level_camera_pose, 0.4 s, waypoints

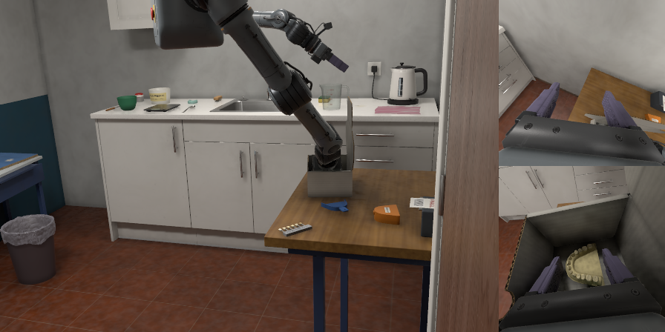R 252 546 1716, 9 64 76, 99 0 -11, 75. L 338 174 1884, 78 62 -3, -3 0 -100, 81. Base. Camera 572, -1 28 96, 100 5 0
R563636679509564576599500489075 L585543721578562497497500400081 B500500500

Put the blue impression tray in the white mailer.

R563624679
